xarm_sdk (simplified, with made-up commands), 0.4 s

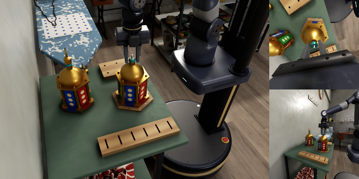R 446 113 202, 1 0 -100, -98 18 -1, 30. Base. Camera 671 752 683, -25 -68 -68, -94 34 0
arm.set_servo_cartesian([445.6, 112.9, 202.4, -179.7, 0.3, -100.2])
arm.set_gripper_position(232)
base.move(0.0, 0.0, 0.0)

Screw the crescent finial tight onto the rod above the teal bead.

arm.set_servo_cartesian([445.9, 112.5, 212.4, -179.7, 0.3, -100.2])
arm.set_gripper_position(263)
base.move(0.0, 0.2, 0.0)
